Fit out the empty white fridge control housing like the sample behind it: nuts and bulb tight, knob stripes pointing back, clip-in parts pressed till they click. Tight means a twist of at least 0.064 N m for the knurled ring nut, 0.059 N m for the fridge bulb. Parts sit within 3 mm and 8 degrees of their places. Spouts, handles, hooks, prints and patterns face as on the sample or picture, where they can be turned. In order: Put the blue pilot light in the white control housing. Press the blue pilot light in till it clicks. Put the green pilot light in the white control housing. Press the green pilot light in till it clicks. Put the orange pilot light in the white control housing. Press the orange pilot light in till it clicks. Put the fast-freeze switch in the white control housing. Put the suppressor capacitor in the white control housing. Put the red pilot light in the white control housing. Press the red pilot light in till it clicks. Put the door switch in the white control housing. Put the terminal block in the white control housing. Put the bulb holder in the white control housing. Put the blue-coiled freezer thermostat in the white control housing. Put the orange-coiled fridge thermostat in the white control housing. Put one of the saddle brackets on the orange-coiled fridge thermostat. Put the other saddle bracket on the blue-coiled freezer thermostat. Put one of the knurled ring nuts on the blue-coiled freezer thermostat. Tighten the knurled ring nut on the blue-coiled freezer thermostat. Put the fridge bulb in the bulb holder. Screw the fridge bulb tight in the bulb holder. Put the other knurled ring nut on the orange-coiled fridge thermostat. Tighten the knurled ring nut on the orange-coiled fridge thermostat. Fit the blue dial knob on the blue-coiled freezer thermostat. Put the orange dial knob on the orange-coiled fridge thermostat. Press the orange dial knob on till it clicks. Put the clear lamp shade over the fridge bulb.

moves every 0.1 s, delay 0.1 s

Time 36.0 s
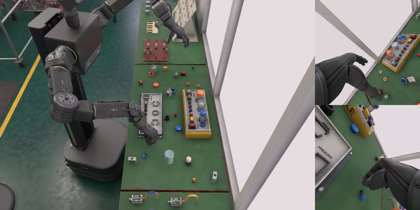C547 R494761431493595471599503487000t513533604i514543605m506537555r491535550l482534545e410687420 L527697543500600500404500527080t513511603i520411604m505410605r492466555l482468551e477652621

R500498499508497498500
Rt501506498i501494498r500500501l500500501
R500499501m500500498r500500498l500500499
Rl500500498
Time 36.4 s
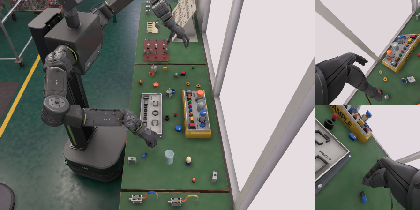C547 R494761430498599488600502495000t512534605i514544606m506537562r491534555l482533550e404688418 L527698543500600500404500527080t513511603i520411604m505410605r492466555l482468551e477652621

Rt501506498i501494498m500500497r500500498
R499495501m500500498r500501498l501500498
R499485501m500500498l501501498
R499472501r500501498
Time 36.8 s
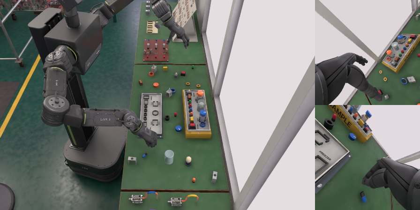C547 R494761430498599488600502494000t512535605i514543605m506537559r492534553l482533548e404688418 L527697543500600500404500527080t513511603i520411604m505410605r492466555l482468551e477652621

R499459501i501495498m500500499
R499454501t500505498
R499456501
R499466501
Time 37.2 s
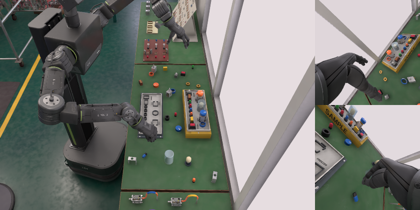C547 R494748430498599488600501494000t512535605i514543605m506537558r492535551l482534546e401685418 L527698543500600500404500527080t513511603i520411604m505410605r492466555l482468551e477652621

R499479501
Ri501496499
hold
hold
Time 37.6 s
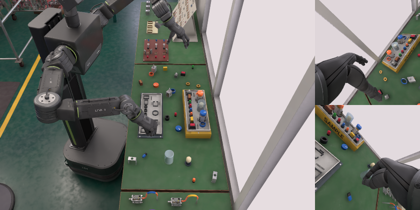C547 R494740430498599488600502494000t512534604i514543605m506537558r492535551l482534546e400683418 L527698543500600500404500527080t513511603i520411604m505410605r492466555l482468551e477652621

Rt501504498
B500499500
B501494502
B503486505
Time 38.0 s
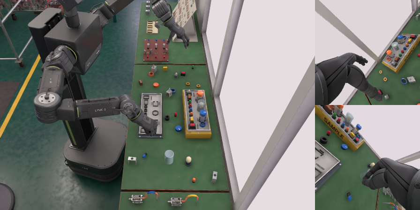C547 R494739430498599488600502494000t512534604i515543606m506537558r492535551l482534546e400683418 L527698543500600500404500527080t513511603i520411604m505410605r492466555l482468551e477652621

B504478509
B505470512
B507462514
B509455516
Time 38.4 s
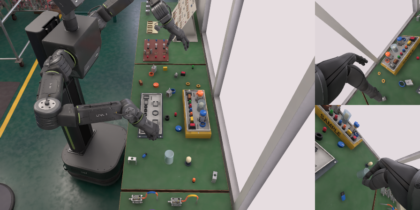C547 R497739423498599487600502497000t512534604i515543606m506537558r492535551l482534546e402683409 L526698537500600500403500524080t513511603i520411604m505410605r492466555l482468551e475652615

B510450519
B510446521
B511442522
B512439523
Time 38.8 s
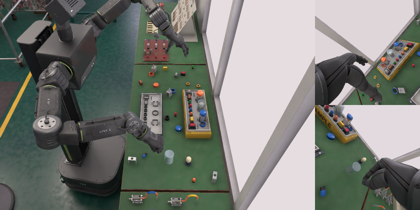C547 R502740406499599487600502503000t512534604i515543606m506537558r492535551l482534546e408683389 L525698522500600500402500519080t513511603i520411604m505410605r492466555l482468551e469652598

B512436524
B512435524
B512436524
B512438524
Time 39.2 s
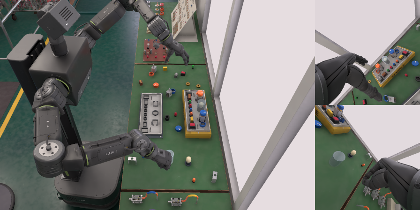C547 R510740387500599488599502510000t512534604i515543606m506537558r492535551l482534546e417683363 L524697504500600500401500512080t513511603i520411604m505410605r492466555l482468551e463652576

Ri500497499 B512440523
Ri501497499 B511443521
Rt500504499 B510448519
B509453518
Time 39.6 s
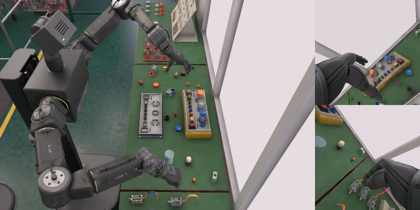C547 R519740369500599488599502517000t512534604i515543606m506537558r492535551l482534546e428683339 L525698487500600500400500505080t513511603i520411604m505410605r492466555l482468551e459652555

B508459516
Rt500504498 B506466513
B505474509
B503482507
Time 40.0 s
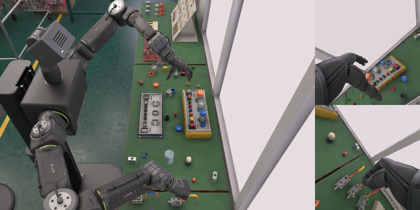C547 R525740358501599488598502521000t512534604i515543606m506537558r492535551l482534546e437683323 L527698476500600500400500500080t513511603i520411604m505410605r492466555l482468551e457652540

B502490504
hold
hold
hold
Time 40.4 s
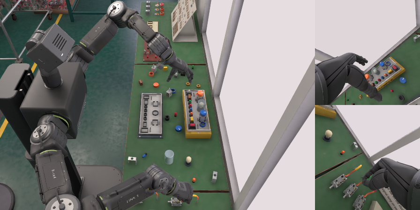C547 R527740356501599488597502522000t512534604i516543606m506537558r492535551l482534546e439683319 L527697474500600500400500499080t513511603i520411604m505410605r492466555l482468551e457652536

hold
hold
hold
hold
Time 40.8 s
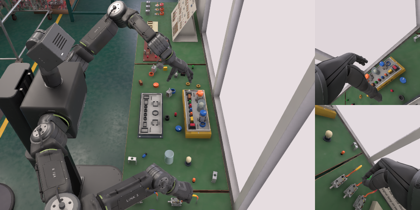C547 R527740356501599488597502522000t512534604i516543606m506537558r492535551l482534546e439683319 L527698474500600500400500499080t513511603i520411604m505410605r492466555l482468551e457652536

hold
R494491509498493499500
R488484518497485499500t500499500i500501500
R478484533495474498500t500491501i499509501m500500503r500500502l500500501
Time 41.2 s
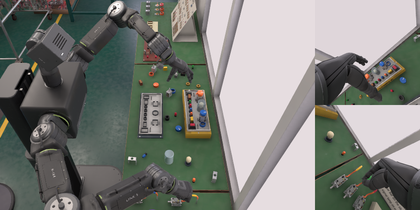C547 R526738358502599487596502527000t512534604i516543606m506537558r492535551l482534546e439683319 L527698475500600500400500499080t513511603i520411604m505410605r492466555l482468551e457652536

R471489544494466497500t500485501i499516501m500500504r500500503
R468495549493459495500i497515500
R468499549493456494500t500492500l500500501
R468502547494456493500r500500501l500500501e501499501
